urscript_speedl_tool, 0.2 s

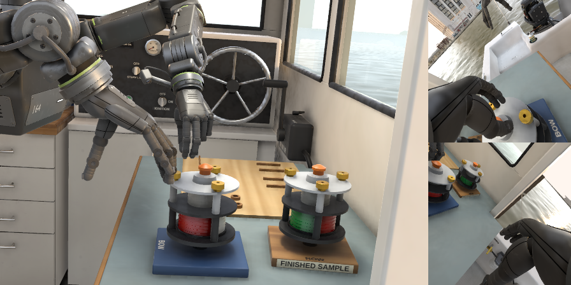R -97 198 643, 0 100 1, 97 0 23, 81, tips 13 -10 103, 18 89 104, 3 90 105, -11 90 102, -24 88 86. L -38 246 976, 0 100 -1, -33 1 94, 29, tips 13 -18 104, 20 -60 105, 5 -60 105, -8 -34 55, -18 -33 50. Base. Camera 467, 2 23 97, 100 -7 0

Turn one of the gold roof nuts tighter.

speedl(in_tool([0.000, 0.000, 0.000, 0.00, 0.00, 0.00]), a=5) # right
rq_move(0) # right
set_thumb([0.000, 0.000, 0.000]) # right
set_index([0.000, 0.000, 0.000]) # right
set_middle([0.000, 0.000, 0.000]) # right
set_ring([0.000, 0.000, 0.000]) # right
set_little([0.000, 0.000, 0.000]) # right
speedl(in_tool([0.026, 0.010, 0.008, -0.03, -0.01, -0.46]), a=5) # left
rq_move(156) # left
set_thumb([0.000, 0.000, 0.000]) # left
set_index([0.000, 0.000, 0.000]) # left
set_middle([0.000, 0.000, 0.000]) # left
set_ring([0.000, 0.000, 0.000]) # left
set_little([0.000, 0.000, 0.000]) # left
set_base([0.000, 0.000, 0.00])
